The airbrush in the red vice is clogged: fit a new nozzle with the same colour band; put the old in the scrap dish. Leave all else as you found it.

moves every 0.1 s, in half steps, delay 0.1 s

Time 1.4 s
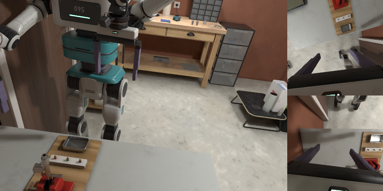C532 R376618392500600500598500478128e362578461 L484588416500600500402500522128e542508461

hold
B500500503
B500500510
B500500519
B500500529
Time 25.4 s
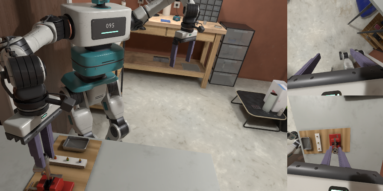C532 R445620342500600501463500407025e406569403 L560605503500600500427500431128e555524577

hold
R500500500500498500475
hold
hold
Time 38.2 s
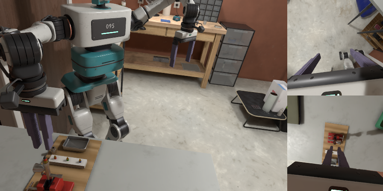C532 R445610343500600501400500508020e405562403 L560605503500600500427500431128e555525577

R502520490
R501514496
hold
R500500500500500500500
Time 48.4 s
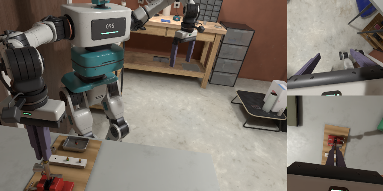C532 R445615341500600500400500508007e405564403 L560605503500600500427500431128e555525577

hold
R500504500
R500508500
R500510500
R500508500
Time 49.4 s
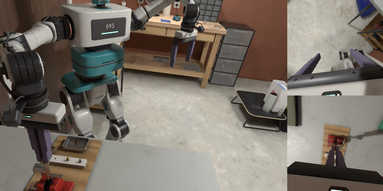C532 R445618341500600500400500508007e405565403 L560605503500600500427500431128e555525577

hold
hold
hold
hold
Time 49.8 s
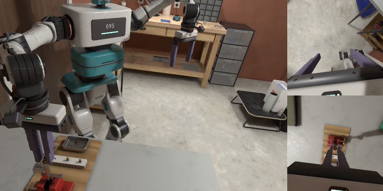C532 R445619341500600500400500508029e404566403 L560605503500600500427500431128e555525577

hold
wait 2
R500470502
R500448510
R502464537
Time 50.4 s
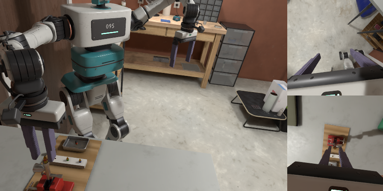C532 R445614342500600500400500508032e405565403 L560605503500600500427500431128e555525577

R497494565e429512504
R486522577e416518507
R476548579
R469564579
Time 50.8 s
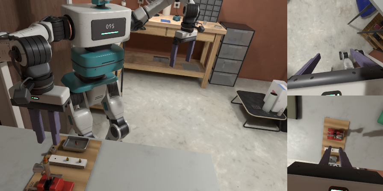C532 R443615356500600499400500508032e392566404 L560605503500600500427500431128e555525577

R465570578
R466570576
R466570574
R468574567
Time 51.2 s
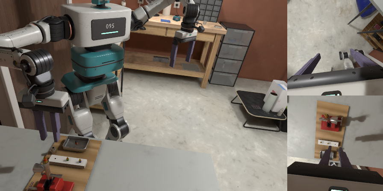C532 R435632375500600499400500508032e370572411 L560605503500600500427500431128e555525577

R476578550
R486570532
R494556515
R497536503
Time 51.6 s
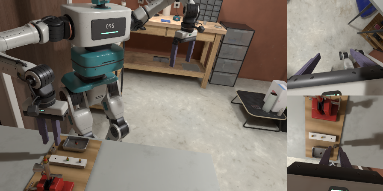C532 R431646382500600500400500508032e364574415 L560605503500600500427500431128e555525577

hold
R500502500
hold
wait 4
R500516498
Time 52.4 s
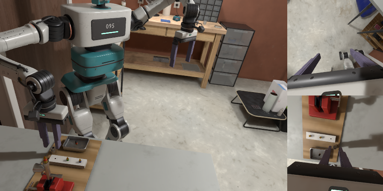C532 R431649382500600500400500508032e364575415 L560605503500600500427500431128e555525577

R502534499
R502538500
R500532500
R500518500
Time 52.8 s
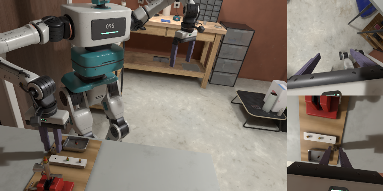C532 R432655382500600500400500508032e365576414 L560605503500600500427500431128e555525577

hold
hold
R500498500500500500468
hold
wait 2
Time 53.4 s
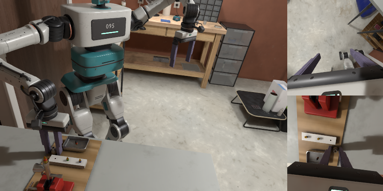C532 R432657382500600500400500508032e365576414 L560605503500600500427500431128e555525577

hold
hold
hold
hold
R500474500
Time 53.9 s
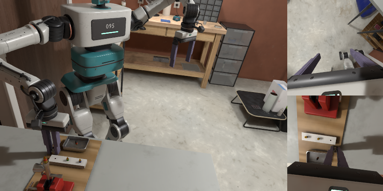C532 R432657382500600500400500508017e365576414 L560605503500600500427500431128e555525577

R501444496
R504426484
R509418469
R517420453e534486479
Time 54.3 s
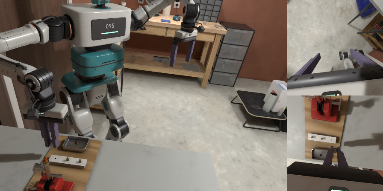C532 R432642378500600500400500508017e366574413 L560605503500600500427500431128e555525577

R522428441e547486474
R524430434e553488473
R522430433e557484474
R521432435
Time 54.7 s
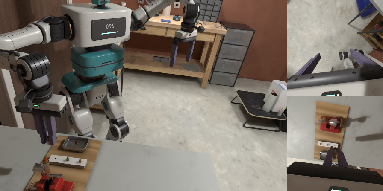C532 R437627366500600501400500508017e374572409 L560605503500600500427500431128e555525577

R520434439
R520440441
R519450443
R519466445
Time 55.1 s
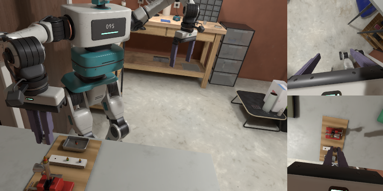C532 R442612351500600501400500508017e393565404 L560605503500600500427500431128e555525577

R517484446
R512506456
R509522469
R504530482
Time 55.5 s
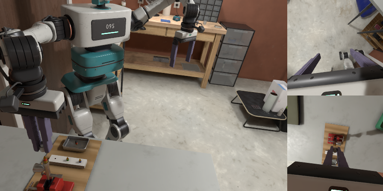C532 R445611343500600501400500508017e404562403 L560605503500600500427500431128e555525577

R501530494
R500522498
R500514500
R500508500
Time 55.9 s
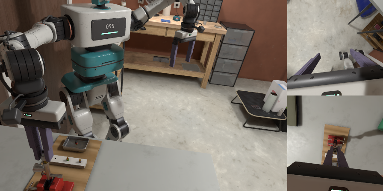C532 R445617341500600500400500508017e405565403 L560605503500600500427500431128e555525577

hold
hold
R500502500
R500504500
R500506500
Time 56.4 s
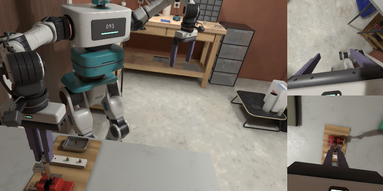C532 R445618341500600500400500508017e405566403 L560605503500600500427500431128e555525577

R500506500
R500506500
R500508500
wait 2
R498506501
